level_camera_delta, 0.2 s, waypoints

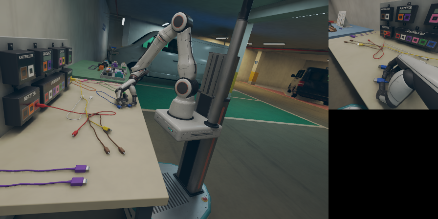R -157 363 1012, 33 85 -41, -78 0 -63, 0, tips 27 50 153, 28 82 155, 9 61 96, -14 57 86, -30 57 77. Base. Camera 1210, 6 31 95, 98 -18 0

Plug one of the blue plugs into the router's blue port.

R501503499500500500499t499517492i501483491m500500497r499501497l500501498 B500500500
